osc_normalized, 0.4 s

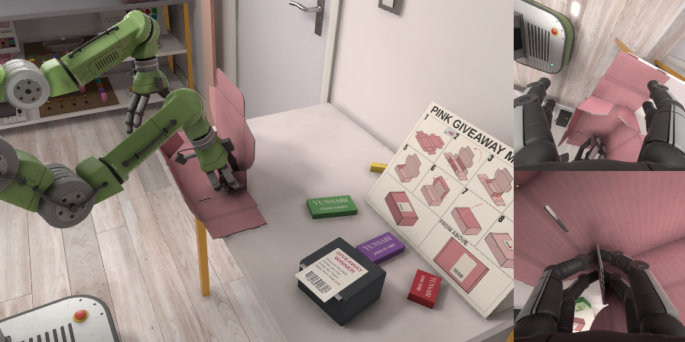R 575 -79 763, 41 -6 -91, 44 89 14, 0, tips 18 -8 143, 18 5 144, -18 6 146, -18 -6 146. L 478 199 823, 1 -18 -98, 94 34 -5, 126, tips 18 78 144, 18 -79 144, -18 -78 144, -18 79 144. Base. Camera 203 -890 1434, 39 72 -58, 88 -47 2

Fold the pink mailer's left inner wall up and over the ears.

[0.000, 0.000, 0.000, 0.000, 0.000, 0.000, 1.00, 0.000, 0.000, 0.000, 0.000, 0.000, 0.000, 0.000, 0.000, 0.000, 0.000, 0.000, 0.000, 0.025, 0.176, -0.008, -0.016, 0.119, 0.430, -1.00, 0.000, 0.001, -0.006, 0.000, 0.000, 0.000, 0.000, 0.000, 0.000, 0.000, 0.000, 0.000, 0.000, 0.000, 0.000]
